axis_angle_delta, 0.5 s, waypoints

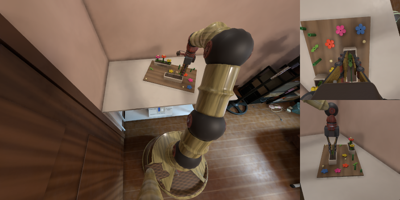R 616 -215 109, -1 0 -100, -87 49 1, 13. Camera 43 177 730, 50 -9 -86, -18 -98 0

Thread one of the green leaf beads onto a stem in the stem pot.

position: 0.0 0.0 -1.0; gripper: 0.0
